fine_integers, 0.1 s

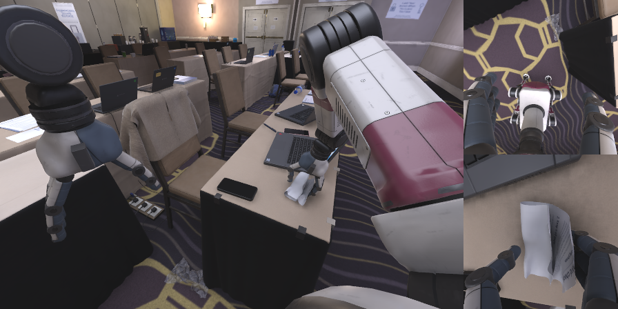R 490 -587 26, 19 8 -98, -91 -37 -20, 62, tips 0 -41 145, 23 39 146, 0 39 146, -23 39 147. L 531 -22 269, 0 0 -100, 0 -100 0, 126, tips 0 76 145, 23 -74 147, 0 -74 147, -23 -74 147. Camera 219 -53 519, 67 -50 -55, -60 -80 0
49010,-58683,2613,-24610,16557,-1717,6227,0,-4060,14465,2303,3930,14622,0,3936,14640,-2303,3921,14664,53091,-2172,26945,31414,15,13,12610,0,7575,14486,2303,-7406,14654,0,-7406,14654,-2303,-7406,14654

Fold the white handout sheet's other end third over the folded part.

48743,-58720,2815,-24538,16503,-1849,6944,0,-4437,14465,2303,4284,14621,0,4283,14638,-2303,4304,14662,53078,-2188,26940,31415,16,13,12610,0,7575,14486,2303,-7406,14654,0,-7406,14654,-2303,-7406,14654
